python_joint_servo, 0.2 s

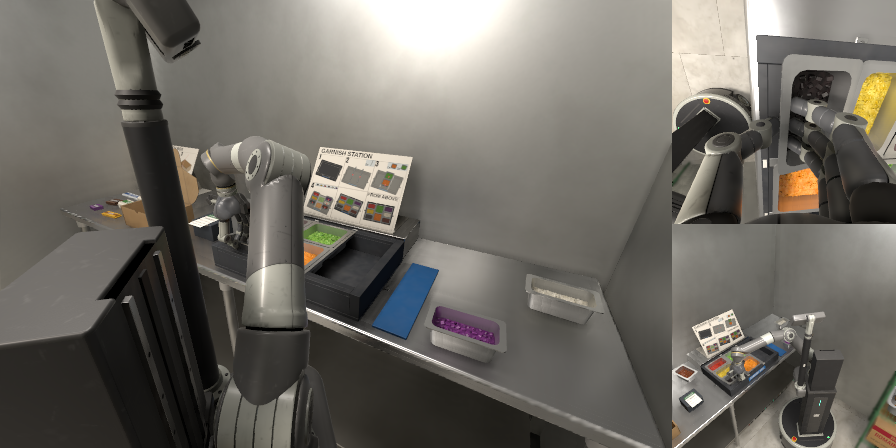R joints -74 39 43 72 -59 91 42, -19 649 111, 8 8 -99, 68 73 11, 7, tips 0 -15 175, 30 15 178, 0 15 178, -30 15 178. Torso joints 604. Base. Camera 88 -297 572, 21 89 -40, 97 -23 1
arm.servo_j([-1.286, 0.683, 0.746, 1.259, -1.027, 1.583, 0.739])
arm.gripper.move(0.007)
arm.move_thumb(0.000, -0.015, 0.175)
arm.move_index(0.030, 0.015, 0.178)
arm.move_middle(0.000, 0.015, 0.178)
arm.move_ring(-0.030, 0.015, 0.178)
torso.move(0.604)
base.move(0.000, 0.000, 0.000)

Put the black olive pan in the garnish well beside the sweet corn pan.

arm.servo_j([-1.286, 0.702, 0.746, 1.228, -1.014, 1.628, 0.698])
arm.gripper.move(0.017)
arm.move_thumb(0.000, -0.022, 0.176)
arm.move_index(0.030, 0.021, 0.178)
arm.move_middle(0.000, 0.021, 0.178)
arm.move_ring(-0.030, 0.021, 0.178)
